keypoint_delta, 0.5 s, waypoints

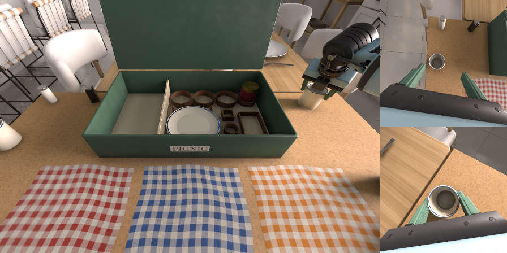R 439 332 464, 34 87 35, 71 1 -70, 66. L -533 207 244, 10 88 46, 98 -2 -18, 88. Base. Head 0 48. Camera 390, 0 74 67, 100 0 0

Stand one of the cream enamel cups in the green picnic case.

R500472500508501493493501507 L500500500500500500500500500 B500500500
